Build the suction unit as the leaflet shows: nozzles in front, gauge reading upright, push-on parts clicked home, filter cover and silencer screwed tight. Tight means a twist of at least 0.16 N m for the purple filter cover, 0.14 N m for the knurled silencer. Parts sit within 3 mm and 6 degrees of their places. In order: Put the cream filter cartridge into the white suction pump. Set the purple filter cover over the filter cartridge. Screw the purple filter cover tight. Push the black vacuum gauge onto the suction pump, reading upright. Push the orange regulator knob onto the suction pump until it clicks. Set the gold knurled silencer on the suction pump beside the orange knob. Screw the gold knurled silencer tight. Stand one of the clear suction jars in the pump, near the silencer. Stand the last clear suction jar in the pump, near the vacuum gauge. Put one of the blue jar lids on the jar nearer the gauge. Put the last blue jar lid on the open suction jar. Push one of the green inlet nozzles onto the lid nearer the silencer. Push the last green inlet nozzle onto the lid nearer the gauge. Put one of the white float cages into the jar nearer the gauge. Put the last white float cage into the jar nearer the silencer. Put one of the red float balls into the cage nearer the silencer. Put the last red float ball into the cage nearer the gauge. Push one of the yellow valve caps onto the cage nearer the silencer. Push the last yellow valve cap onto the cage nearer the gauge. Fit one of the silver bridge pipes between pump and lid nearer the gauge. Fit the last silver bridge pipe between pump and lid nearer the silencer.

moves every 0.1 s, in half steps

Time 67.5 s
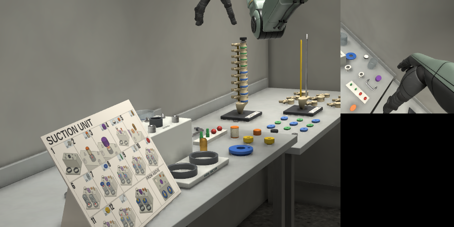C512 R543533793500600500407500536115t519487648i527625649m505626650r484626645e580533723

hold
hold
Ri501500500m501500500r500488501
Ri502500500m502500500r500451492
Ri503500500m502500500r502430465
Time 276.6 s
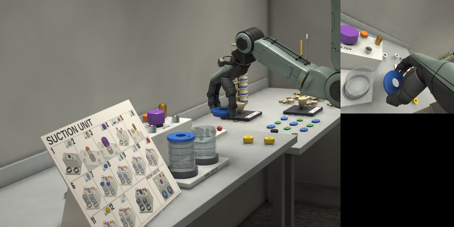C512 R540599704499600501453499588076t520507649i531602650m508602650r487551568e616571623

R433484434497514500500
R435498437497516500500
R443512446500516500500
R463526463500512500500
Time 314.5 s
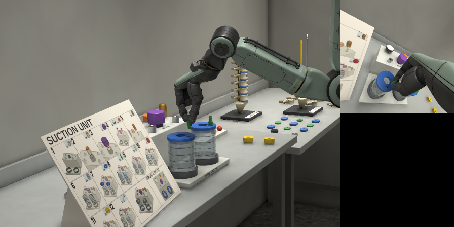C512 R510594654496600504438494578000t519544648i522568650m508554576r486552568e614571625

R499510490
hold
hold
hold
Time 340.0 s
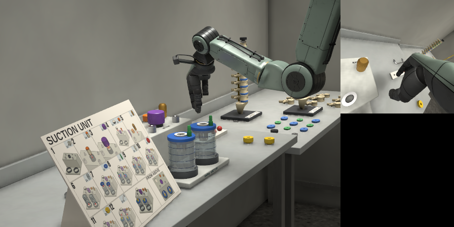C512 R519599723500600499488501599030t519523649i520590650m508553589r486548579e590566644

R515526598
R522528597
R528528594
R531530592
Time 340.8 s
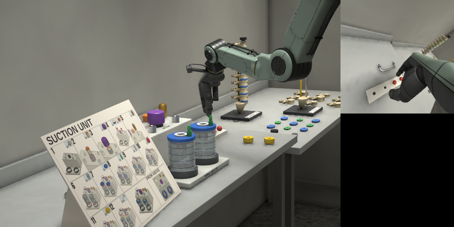C512 R530613765500600499489501599030t519523649i520590650m508552589r486548579e587558666

R533556564
R522552541
R510544518503502500500
R503526503
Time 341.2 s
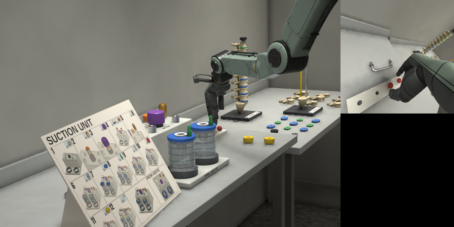C512 R537625777500600499490501599030t519523649i520590650m508552589r486548579e586554674

hold
hold
hold
R502506499t500502500
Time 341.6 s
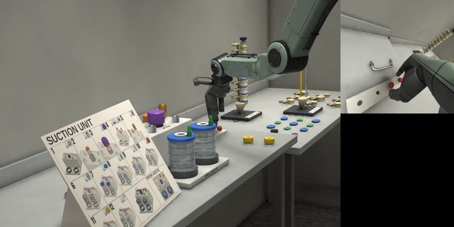C512 R537626777500600500490500600030t519522649i520590650m508552589r486548579e586554674

R503510500t500505500i499496500
R503512500i500496500
R500512500t500504500i500495500
R500520500t500504500i500495500
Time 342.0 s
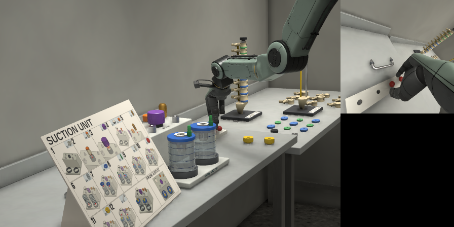C512 R537629777500600500490500600023t519527649i520587650m508552589r486548579e586554674

R500528500t500504500
R500526500t500500499i500499500
R500518500t501512497i502488497m500500498r500501499
Rt500500501i500499500m500500501r500500501
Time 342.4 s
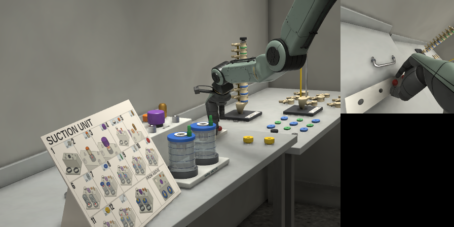C512 R537634777500600500490500600016t520532648i520581649m508552589r486548579e585553676

R500502497t500503500i500495499m501500500r501500500
Rt501516496i502484496m500500498r500500498
Rt500502500i500499500m500501500r500501500
Rt500495501i499507502m500500501r500500501
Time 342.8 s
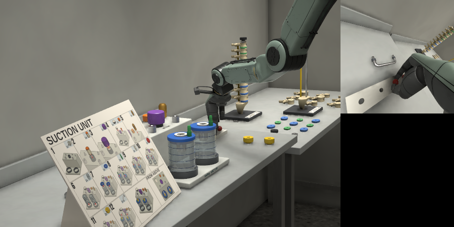C512 R537634777500600500490500600006t520538647i521574648m508552588r487549578e585553675

Rt500498501i500503501m500500501r500500501
R500498500t500504500i500497500m500500496r500500496
R500482500t500506499m500500496r500500496
R498462494t500505499i500496499m500500496r500500496
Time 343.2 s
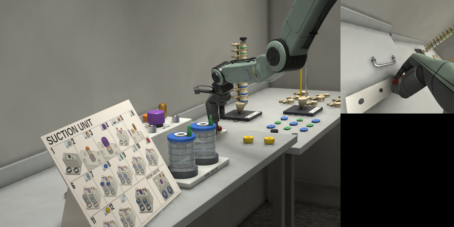C512 R537634777500600500490500600008t520538648i521576649m508553586r487549577e586553675

R486446475500502500500t500504499i500496499m500500496r500500497
R474436451r500500497
R466438432500502500500m500500496r500501497
R459446422500504500500m500500496r500501497
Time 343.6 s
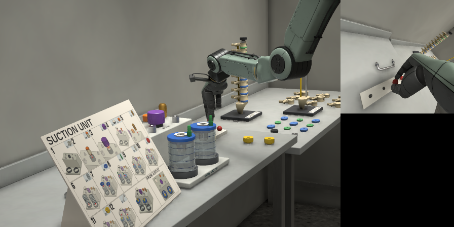C512 R532620767499600500492500600006t520539648i521575649m508553581r487549572e587559666

R460454416
R461458415499502498500m500501498r500501498
R464462412499502498500
R467462410497502500500
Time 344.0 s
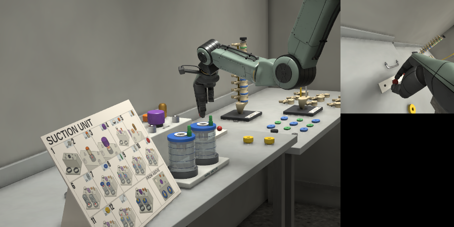C512 R524610749500600501494499600006t520539648i521575649m508554578r487550570e587563654

R472464406497502500500
R478464403499504498500
R486464404
R491464403497502500500
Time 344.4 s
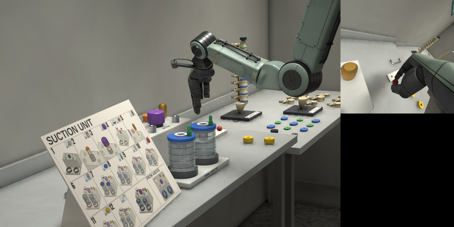C512 R519602727500600501496499600006t520539648i521575649m508554578r487551569e590566644

R495466402497502500500
R500468402497502500500
R506474400497502500500
R509480400499502498500
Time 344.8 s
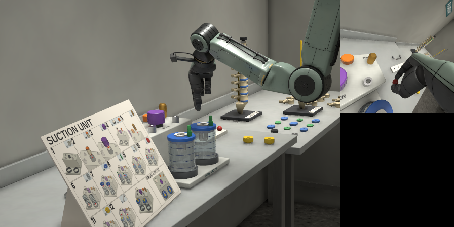C512 R519595708499600501498499600006t520539648i521575649m508554578r487551569e595569636

R512494406499504498500
R512508416t501504499
R509522443497502500500
R504532470
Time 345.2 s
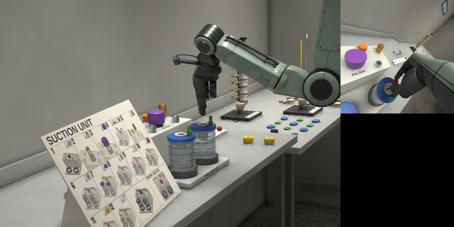C512 R522595688500600501500499600006t520539648i521575649m508554578r487551569e602570629

R501524489
hold
hold
hold
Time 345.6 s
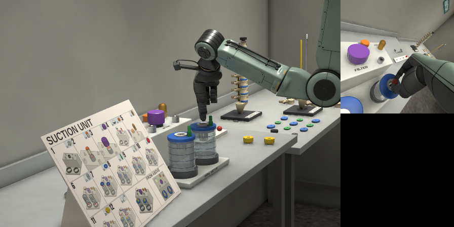C512 R522598687500600500500500600006t520539648i521575649m508554578r487551569e603570629

R499508498
R499516498
R499518498
R499514498
